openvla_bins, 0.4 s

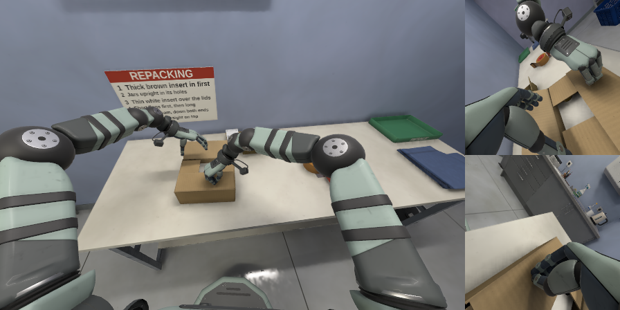R -73 108 629, -1 69 73, -96 20 -20, 0, tips 12 35 103, 18 41 105, 4 40 104, -10 42 102. L -161 -18 655, 9 73 67, -95 27 -16, 81, tips 13 11 103, 18 -89 104, 3 -90 105, -11 -91 101. Base. Head 2 46. Camera 647, 0 -69 -72

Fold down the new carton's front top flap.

128 128 128 128 128 128 0 128 128 128 128 128 128 128 128 128 128 128 128 124 117 135 113 112 76 255 128 128 128 128 128 128 128 128 128 128 128 128 128 128 128 128 128
